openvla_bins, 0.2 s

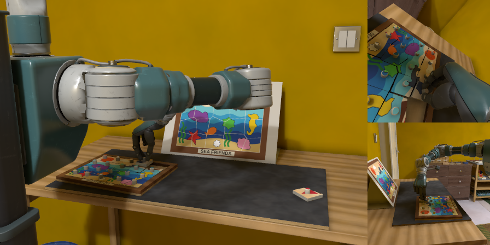R -127 110 1209, 2 98 22, -85 -10 51, 6, tips 15 36 125, 24 57 125, 6 57 126, -10 43 56, -22 42 51. Base. Camera 432, -2 -97 -23

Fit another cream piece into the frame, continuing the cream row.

127 133 129 129 128 128 0 128 128 128 128 128 128 128 128 128 128 128 128 128 128 128 128 128 128
